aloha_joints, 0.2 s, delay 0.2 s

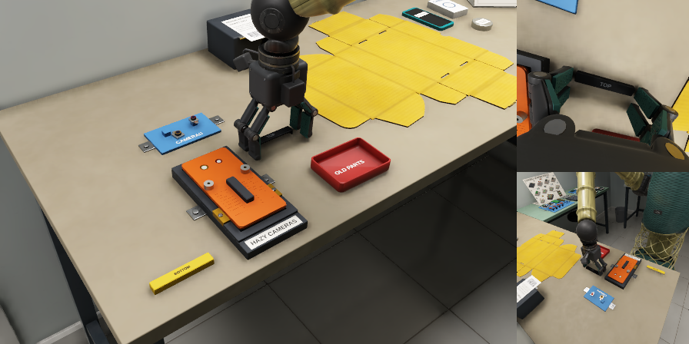R joints 127 11 34 89 -43 -55 36, 817 -47 13, 0 -1 -100, 12 -99 1, 98. Torso joints 470. Base. Camera 205 328 536, 67 -37 -64, -48 -88 1
[2.212, 0.193, 0.599, 1.545, -0.742, -0.954, 0.620, 0.88, 0.470, 0.000, 0.000, 0.000]

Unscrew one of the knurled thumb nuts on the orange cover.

[2.244, 0.198, 0.607, 1.541, -0.720, -0.988, 0.607, 0.88, 0.470, 0.000, 0.000, 0.000]
